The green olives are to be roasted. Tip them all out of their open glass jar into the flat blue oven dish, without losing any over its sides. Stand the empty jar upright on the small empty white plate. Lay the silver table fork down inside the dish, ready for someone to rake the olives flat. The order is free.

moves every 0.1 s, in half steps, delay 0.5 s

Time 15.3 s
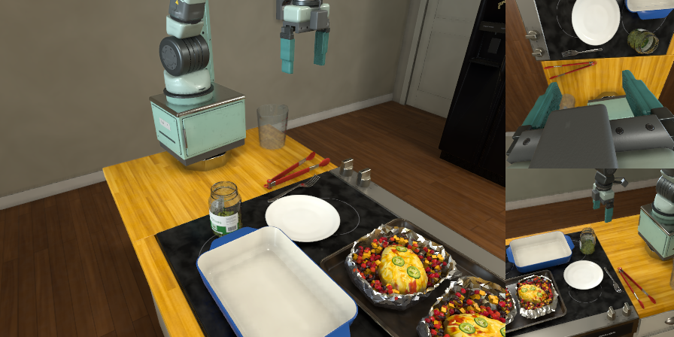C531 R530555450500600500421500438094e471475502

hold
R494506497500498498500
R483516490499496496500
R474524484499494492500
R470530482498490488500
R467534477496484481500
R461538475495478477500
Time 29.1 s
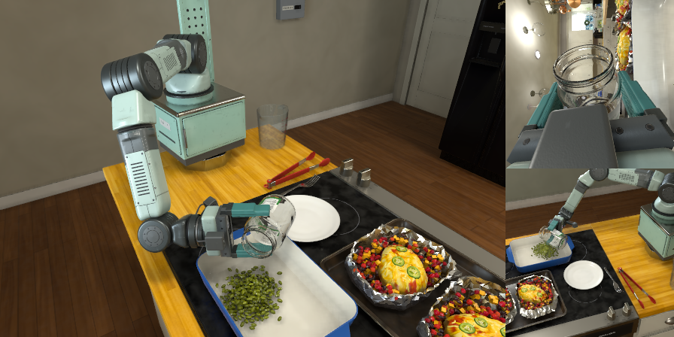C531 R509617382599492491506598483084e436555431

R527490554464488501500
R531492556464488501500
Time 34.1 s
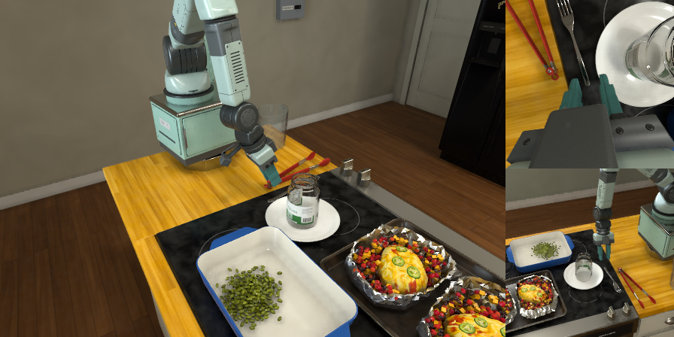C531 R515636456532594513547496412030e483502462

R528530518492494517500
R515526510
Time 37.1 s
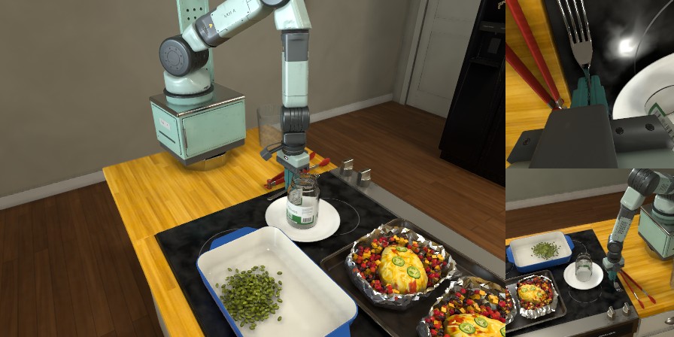C531 R528650467500600500555500417007e519512491

hold
hold
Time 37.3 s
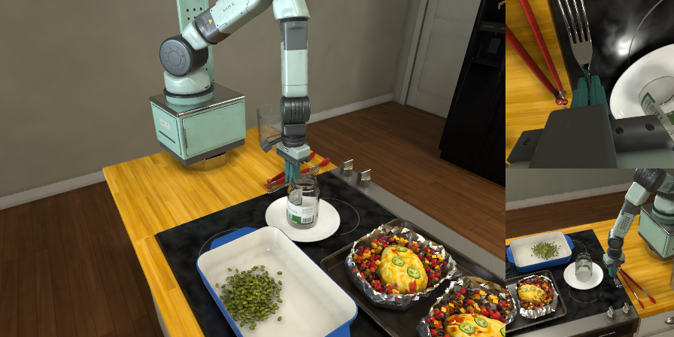C531 R528644467500600500555500417007e518509494

R499488496500502500500
R497474490500506500500
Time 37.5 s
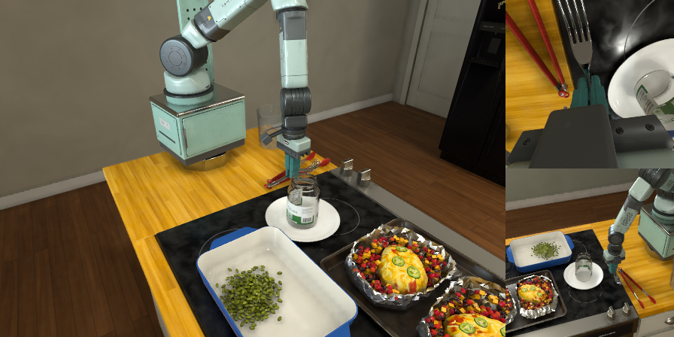C531 R528639467500600500555500417007e517505498

R493458477500516500500
R488446466500526500500
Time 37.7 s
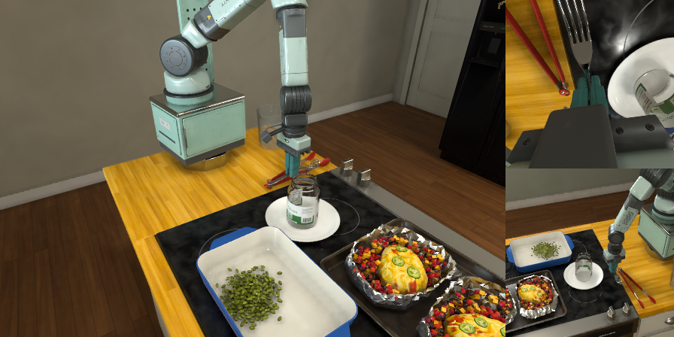C531 R528638467500600500555500417007e517505498

R484438454500532500500e484476518
R479436445500538500500e484480512
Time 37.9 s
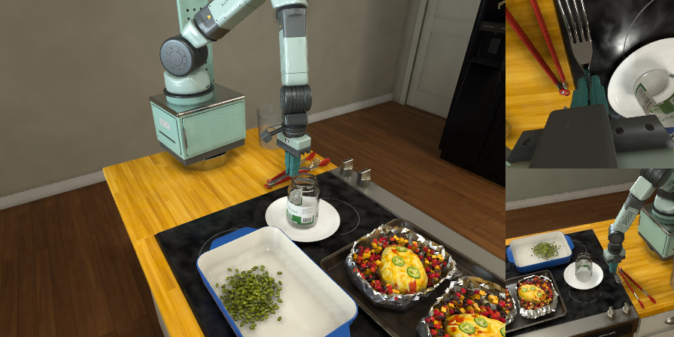C531 R528638467500600500555500417007e516505499

R476440438500540500500e486484502
R476446434500538500500e489492494
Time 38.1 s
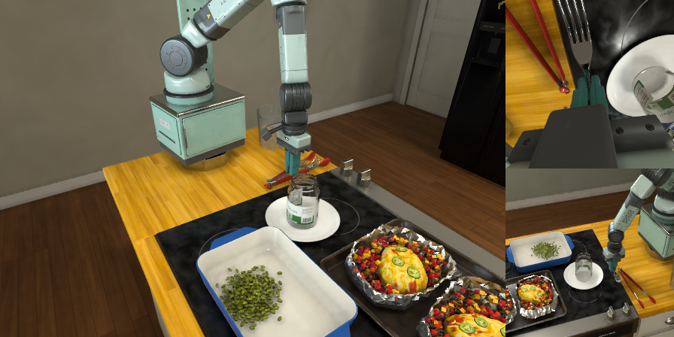C531 R528635465500600500552500415007e515502500

R479456433500538500500
R481464429500538500500
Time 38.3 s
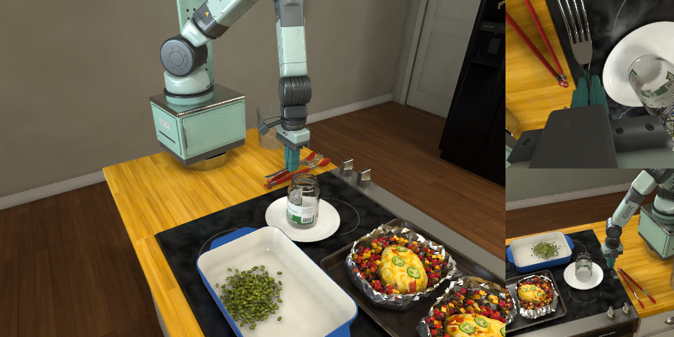C531 R527630462500600500545500411007e513501501

R483480427500538500500
R484492425500540500500
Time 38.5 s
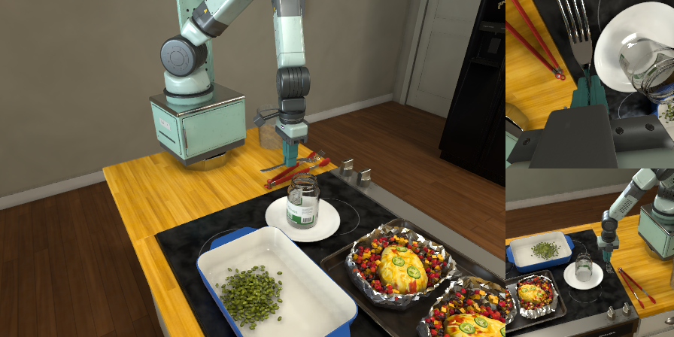C531 R524621454500600500528500404007e511497502

R485502427500538500500
R490508426500538500500
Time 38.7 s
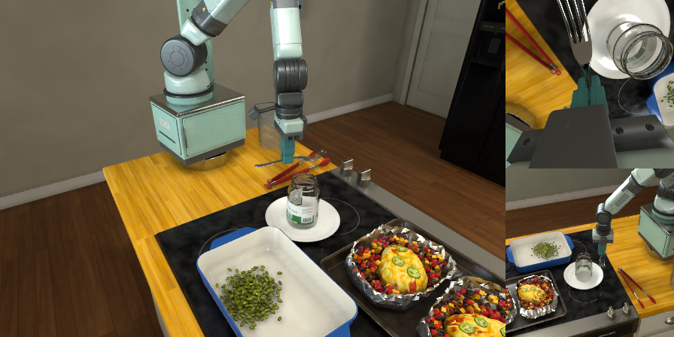C531 R521615447500600500514500401007e510497501

R492514424500538500500e518548452
R494518423498538500500e518554452
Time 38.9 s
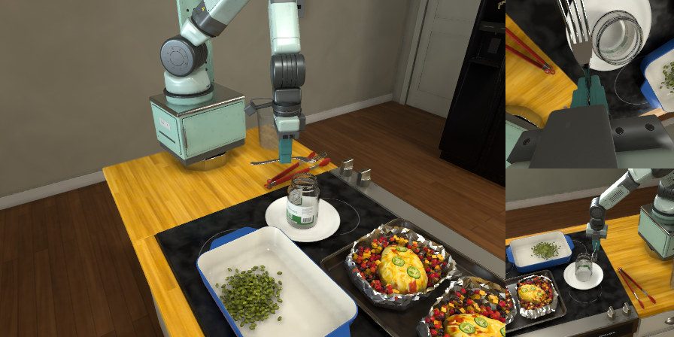C531 R520613441500600500504500400007e510498500

R496522423498538500500
R498526423500540500500
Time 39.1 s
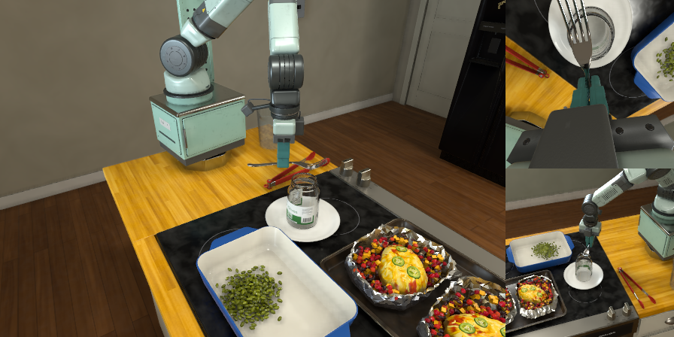C531 R517612431500600500485500401007e512502493

R502530426500540500500
R506532426498538500500
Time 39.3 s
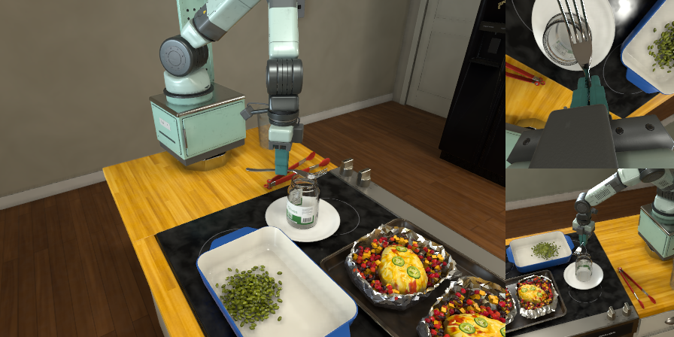C531 R517612425500600500474500403007e512504490

R507536428498538500500
R509540433500540498500
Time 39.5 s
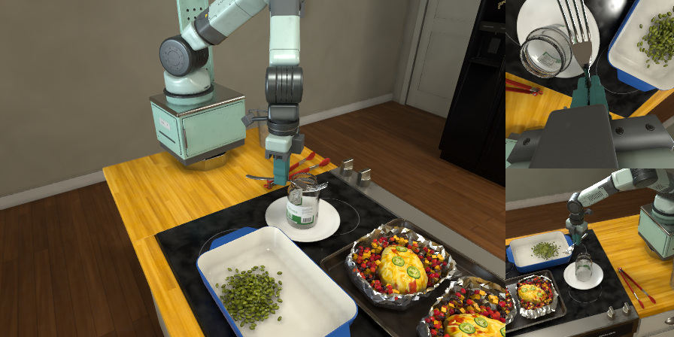C531 R516614417500600500460500408007e515510485

R510550441500538498500
R509560445498534500500e492580455
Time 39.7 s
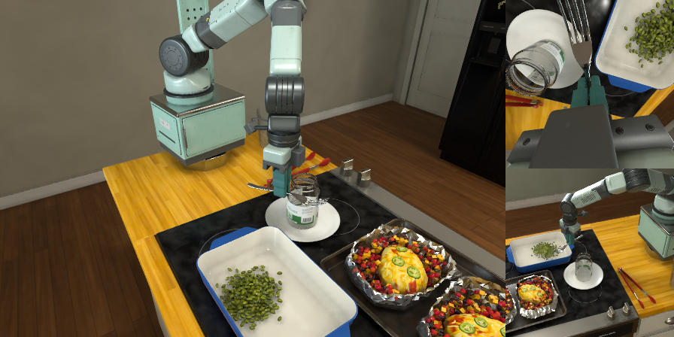C531 R516618406500600501444500417007e515520475

R510578451498520500500e489588458
R511590461e483588459
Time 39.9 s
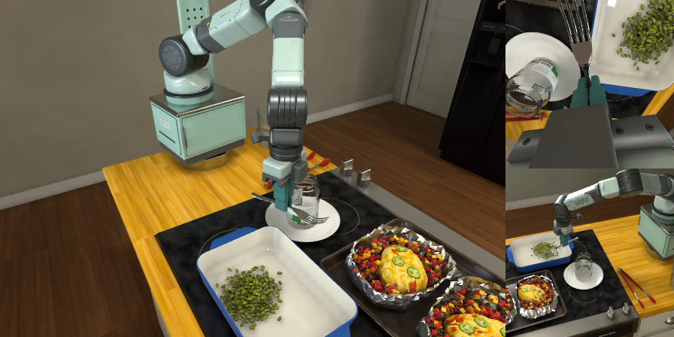C531 R516621400499600500435500424007e515524472

R507584475498502498500
R504566488
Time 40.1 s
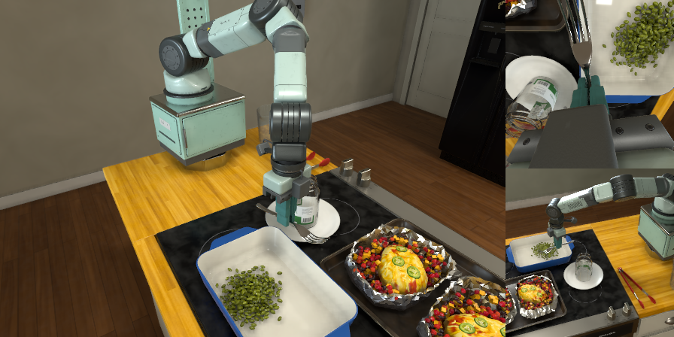C531 R517625393500600501424500435007e514531466

R503544496
R500528498
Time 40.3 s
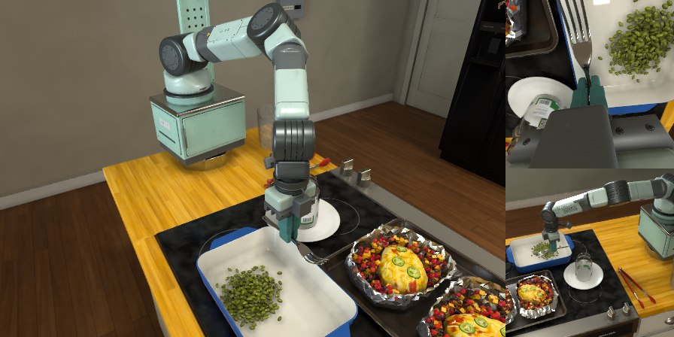C531 R518631387499600500416500445007e513540461

R500512500
hold
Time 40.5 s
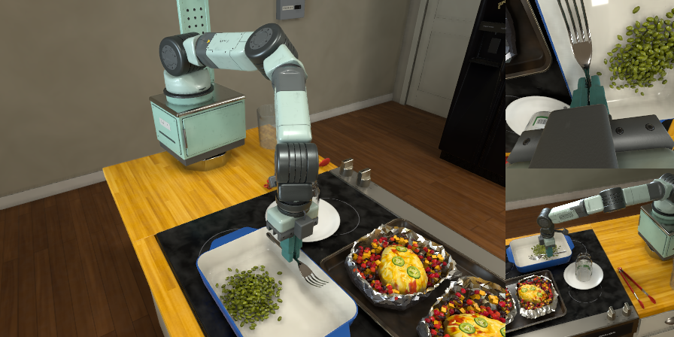C531 R519641382499600501415500447007e511550457

hold
R500500500500500500510
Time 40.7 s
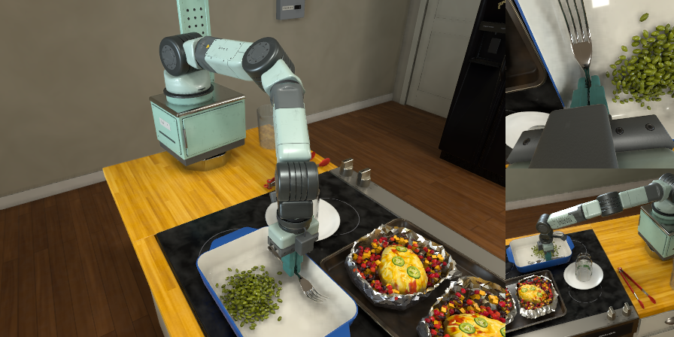C531 R519650381500600500414500448007e509557454

R500500500500500500509
hold
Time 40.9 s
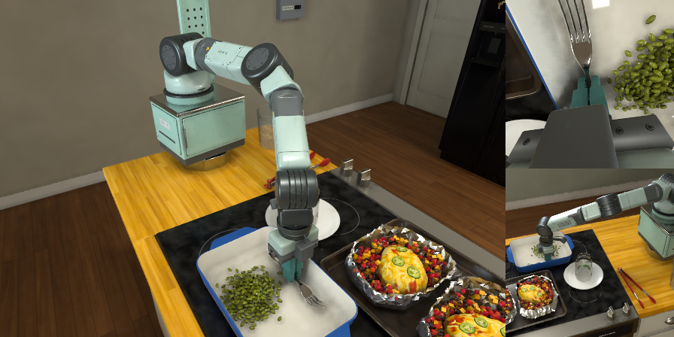C531 R519652381500600500415500448007e509558454

hold
R500494500
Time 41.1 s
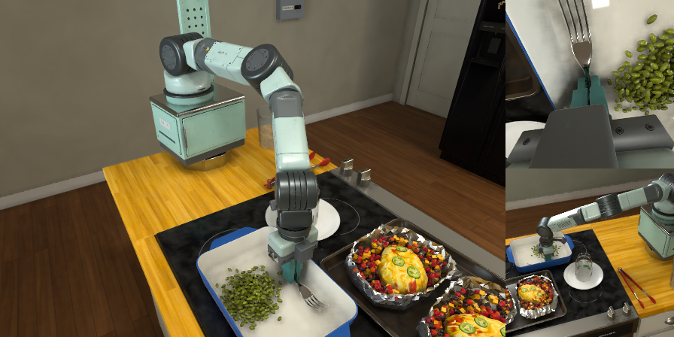C531 R519652381500600500415500448007e509558454

R500484500
R500464500
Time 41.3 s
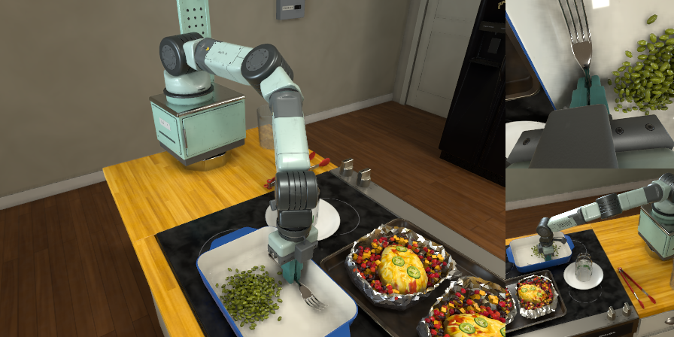C531 R519652381500600500415500448015e509558454

R500440500
R502420500500500500540
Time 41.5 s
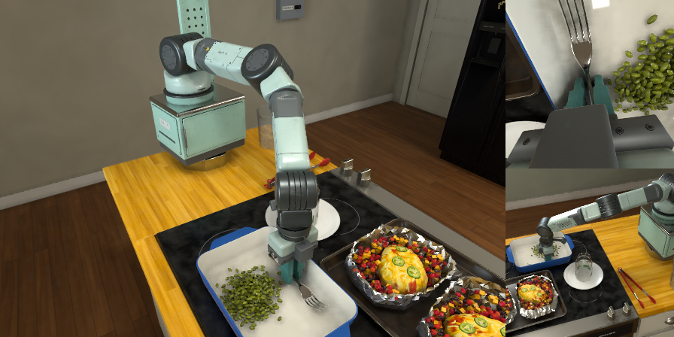C531 R519652381500600500415500448016e509558454

R500408500500500502540e506448515
R500406500502500502540e504450515
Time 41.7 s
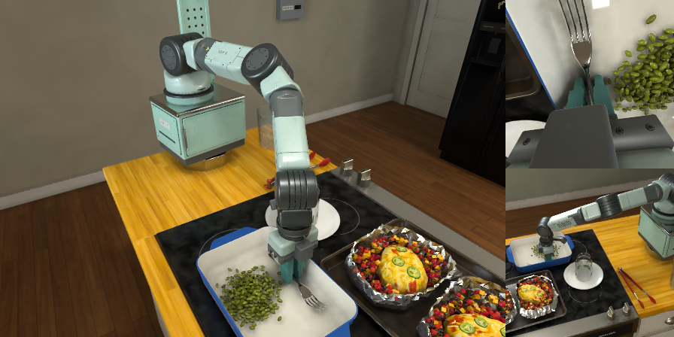C531 R519651381500600500415500448016e509558454

R500416500502500500530e498454512
R500434500e497464510
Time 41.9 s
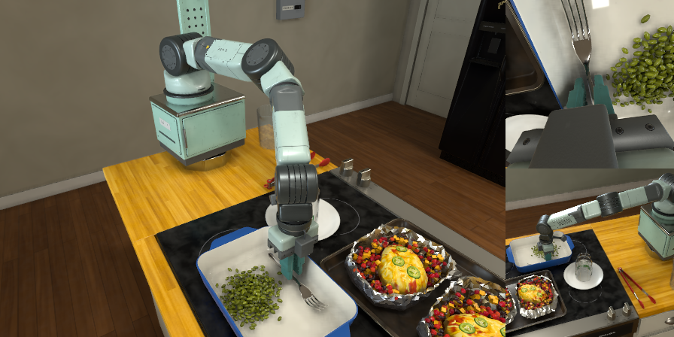C531 R519647381500600500415500448016e510555454

R500454500
R500476500
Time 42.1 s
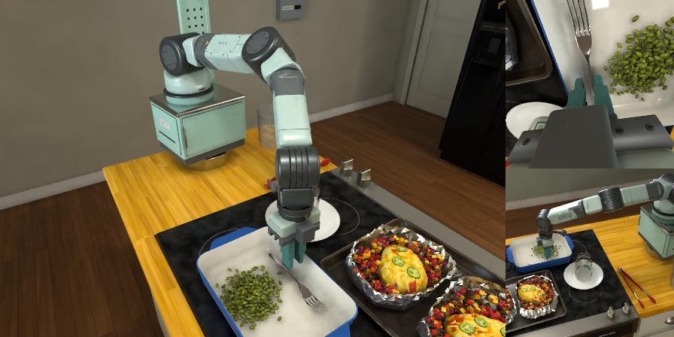C531 R520637381500600499415500448023e510549456

hold
hold
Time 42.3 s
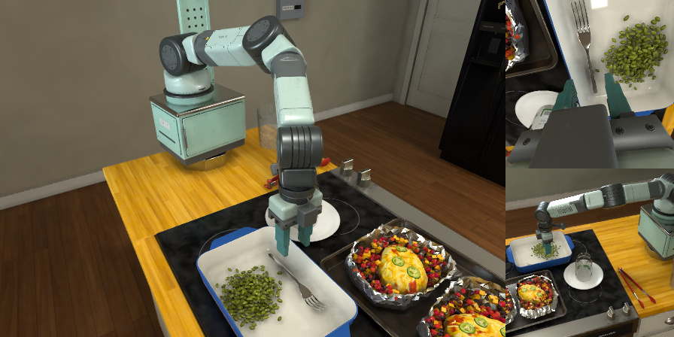C531 R520625381500600500415500448059e510541458

hold
hold
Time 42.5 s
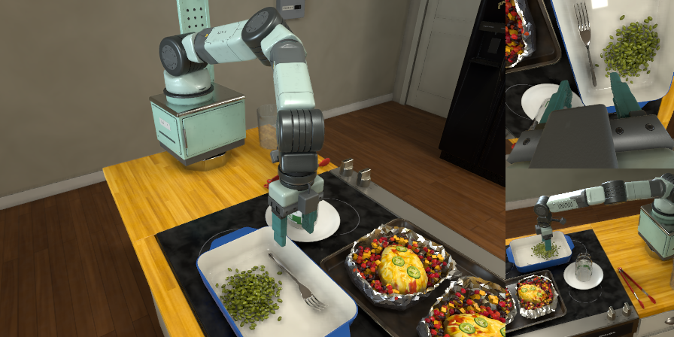C531 R520621381500600500415500448060e510539458

hold
hold
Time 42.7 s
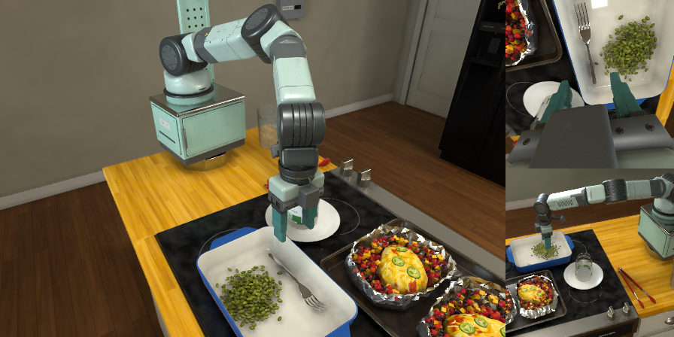C531 R520619381500600500415500448060e510538459

hold
hold
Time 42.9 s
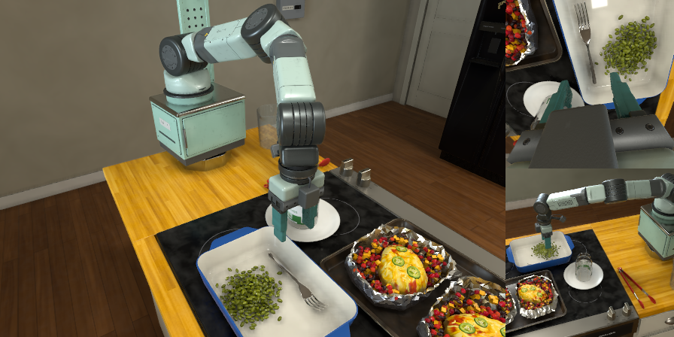C531 R520619381500600500415500448060e510538459

hold
hold
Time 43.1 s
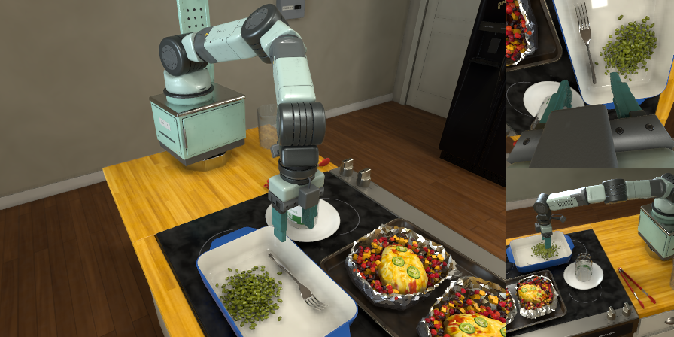C531 R520619381500600500415500448060e510538459

hold
hold
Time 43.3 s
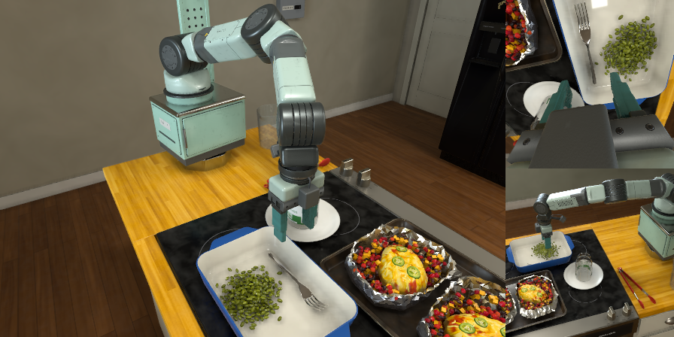C531 R520619381500600500415500448060e510538459

hold
hold
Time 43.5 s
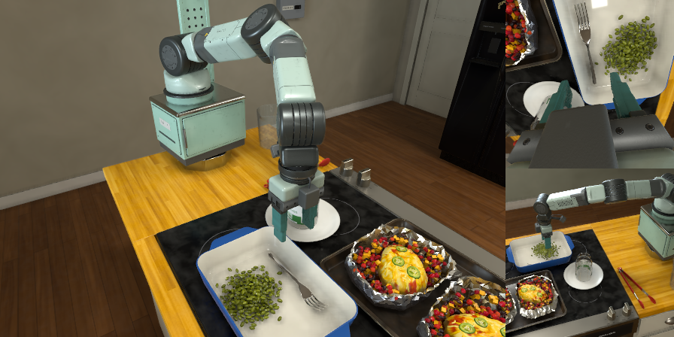C531 R520619381500600500415500448060e510538459

done
